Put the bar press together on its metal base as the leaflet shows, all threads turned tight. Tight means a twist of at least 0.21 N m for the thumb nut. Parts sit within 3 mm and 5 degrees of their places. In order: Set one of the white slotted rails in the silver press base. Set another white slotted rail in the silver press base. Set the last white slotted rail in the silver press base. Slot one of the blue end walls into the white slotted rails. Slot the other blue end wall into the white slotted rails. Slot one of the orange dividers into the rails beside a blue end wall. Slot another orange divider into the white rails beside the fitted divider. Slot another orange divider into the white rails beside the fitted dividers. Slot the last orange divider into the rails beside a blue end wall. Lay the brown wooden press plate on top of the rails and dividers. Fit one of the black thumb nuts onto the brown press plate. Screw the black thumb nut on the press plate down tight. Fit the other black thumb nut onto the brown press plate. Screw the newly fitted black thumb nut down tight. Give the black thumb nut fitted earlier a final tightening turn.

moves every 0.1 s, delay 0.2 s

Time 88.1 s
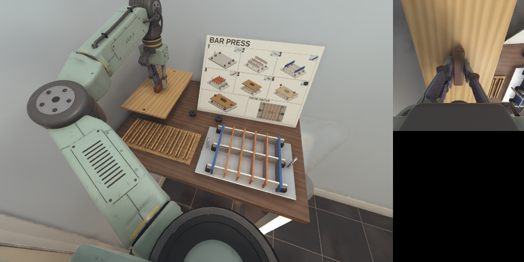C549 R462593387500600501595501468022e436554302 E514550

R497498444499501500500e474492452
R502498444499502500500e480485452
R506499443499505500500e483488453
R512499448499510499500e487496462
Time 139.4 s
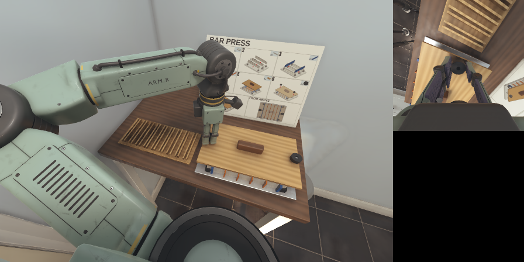C549 R509604334500600500488500599030e431544289 E514550

hold
R500501500500523500500e498508504
R500501500500546500500
R500501500499558500500
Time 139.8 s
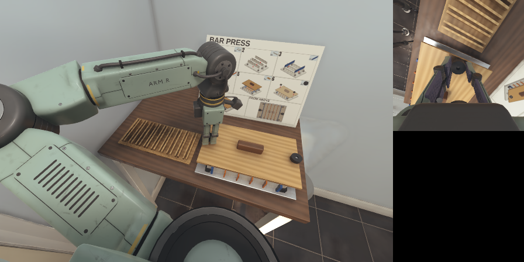C549 R509604334500600500490500599030e431545290 E514550

R500501500499557500500e498525511
R500500500500558500500
R500500500500558500500
R500500500500558500500e501508504
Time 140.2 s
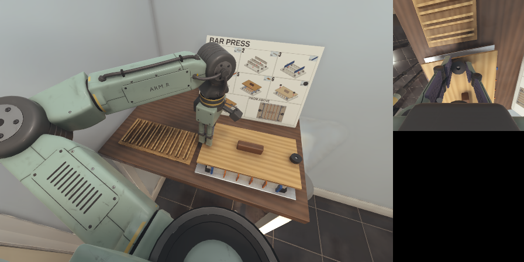C549 R510605334500600500564500577030e429555294 E514550

R500500500500558500500e500503501
R500500500500558500500e500498499
R500500500500558500500e501501501
R500500500500558500500e500495498
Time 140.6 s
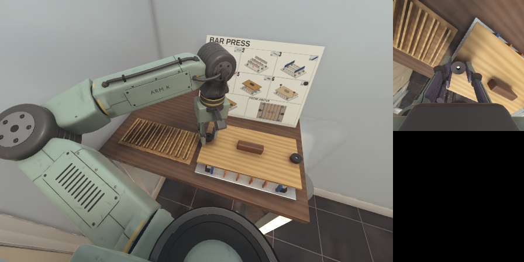C549 R510605334500600500600500506030e429559296 E514550

R500500500500557500500e500500500
R500501501500558500500e500503501
R500501501500559500500e500501500
R500501501500558500500e500505502
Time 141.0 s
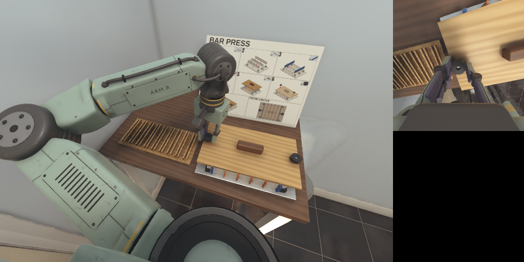C549 R510605334500600500579500438030e429558295 E514550

R500501501500558500500e499500499
R500500501500557500500e500502501
R500500501500558500500e499497498
R500500501500558500500e499502500
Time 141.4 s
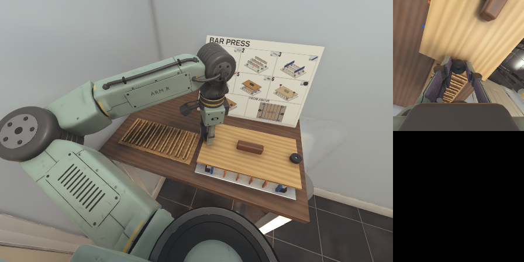C549 R510605334500600500507500400030e429559296 E514550

R500500501500558500500e499500499
R500500501500558500500e499501500
R500500501500558500500e499504501
R500501501500558500500e499499499
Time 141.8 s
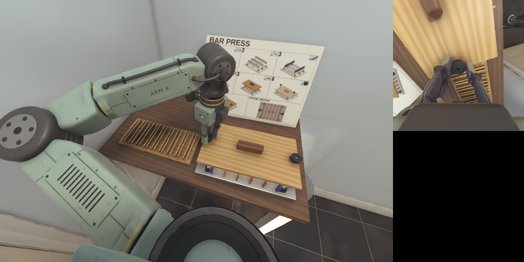C549 R509605334500600500425500434030e429559296 E514550

R500501501500558500500e500500500
R500501500500557500500e499497498
R500501500500558500500e499505501
R500500500500558500500
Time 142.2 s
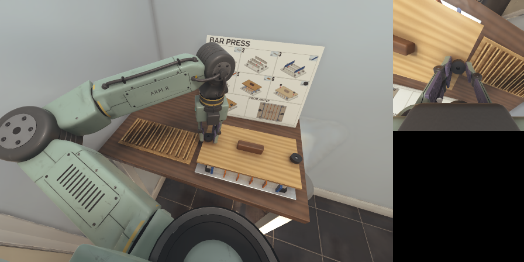C549 R509605334500600500400500500030e429559296 E514550

R500500500500555500500e501521508
R500500500500535500500
R500500500500513500500
hold
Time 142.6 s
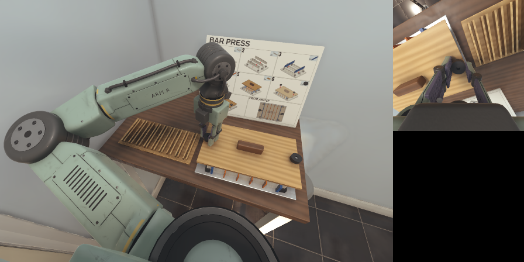C549 R509605334500600500437500578030e429565298 E514550

hold
R500500500500500500510
R500500500500501500508
hold
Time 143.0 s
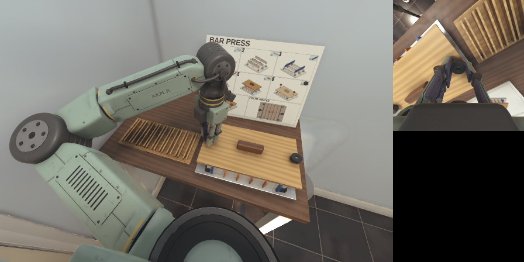C549 R509605334500600500441500580030e430565298 E514550

hold
R500500500500496500500
R500500500500477500500e499490496
R500500500500456500500
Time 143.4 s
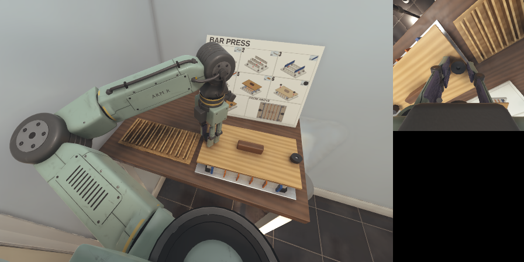C549 R509605334500600500441500581038e430565298 E514550

R500500500500444500500e497478490
R500500500500442499500e499476489
R500500500500441499500
R500500500500441500500e501475490
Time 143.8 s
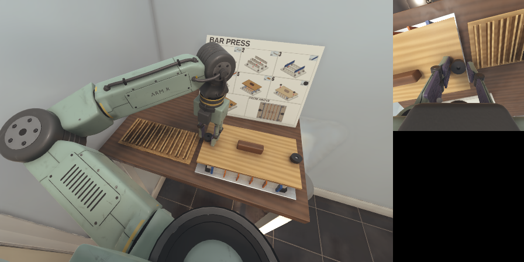C549 R510605334500600500409500542038e429560296 E514550

R500500500500443500500
R500499500500442500500
R500499499500443500500e501490495
R500500500500442500500e501493497
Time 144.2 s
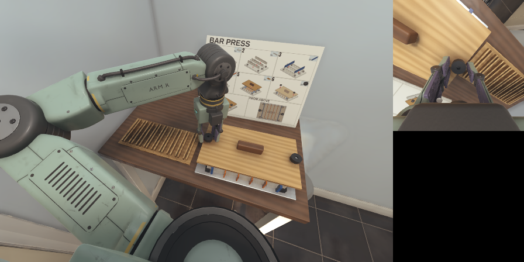C549 R509605334500600500408500461038e430550292 E514550

R500500500500441500500e500499499
R500500500500442500500e500503502
R500500500500442500500e500502501
R500500500500443500500e500500501
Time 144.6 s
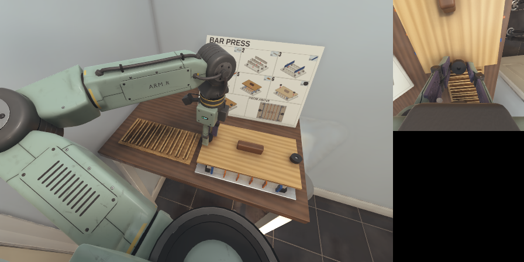C549 R509605334500600500477500403038e430547291 E514550

R500500500500443500500e501497500
R500500500500443500500e501499500
R500500500500441500500e502498500
R500500500500442500500e500504502
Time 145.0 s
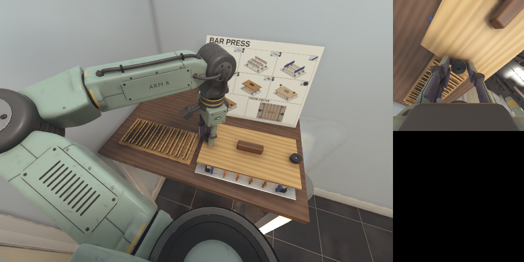C549 R510605334500600500545500411038e430547291 E514550

R500500500500442500500e500499500
R500500500500442500500e500502501
R500499500500442500500
R500500500500442500500e500501501
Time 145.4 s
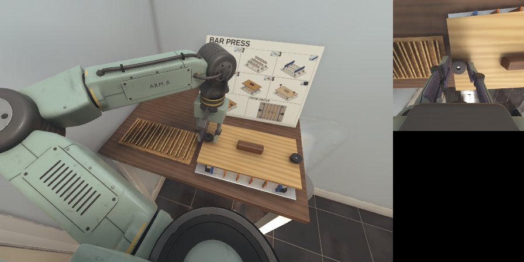C549 R510605334500600500599500484038e430546291 E514550

R500500500500441500500e500502501
R500500500500443500500e499506502
R500500500500442500500e500499499
R500500500500442500500e500500500
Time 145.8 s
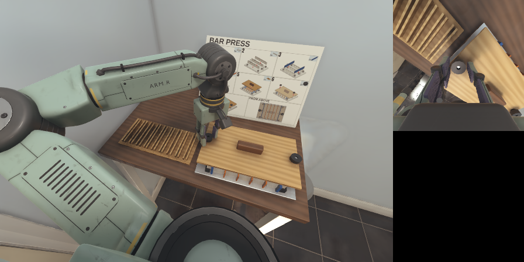C549 R510605334500600499579501561038e430547291 E514550

R500500500500441500500
R500500500500446500500
R500499500500464500500
R500500500500485500500
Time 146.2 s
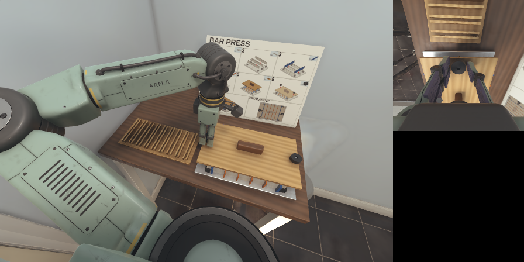C549 R510605334500600499509501600038e431543289 E514550

R500500500
R500500500500500500486
hold
hold
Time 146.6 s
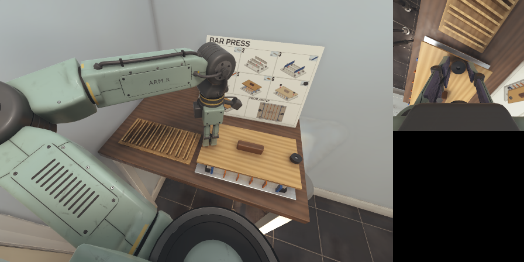C549 R509605334500600499486501599038e431542289 E514550

hold
hold
hold
R500500499500504500500
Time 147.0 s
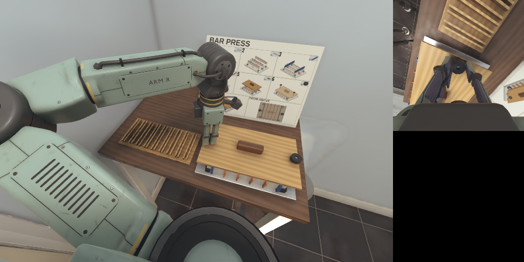C549 R509605334500600499486501599030e431542289 E514550

R500500499500524500500
R500500499500545500500
R500500499500557500500e496526511
R500500499500558500500
R500500499500560500500
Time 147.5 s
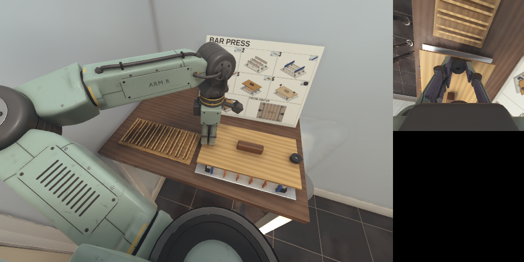C549 R510605334500600500527500596030e430549292 E514550

R500500499500560500500e499525510
R500500500500560500500e500519508
R499500500500559500500e500506502
R499500500500558500500e500501500
